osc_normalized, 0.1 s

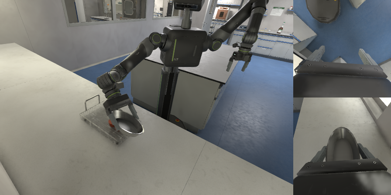R 680 -452 197, 66 42 -63, 62 -78 13, 97. L 311 319 280, 0 0 -100, 0 100 0, 110. Camera 1136 -469 639, -81 16 -56, 16 99 6

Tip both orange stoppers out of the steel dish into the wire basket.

[0.076, 0.118, -0.056, 0.052, 0.020, 0.027, -0.45, 0.002, 0.001, -0.001, 0.000, 0.000, 0.000, -1.00]
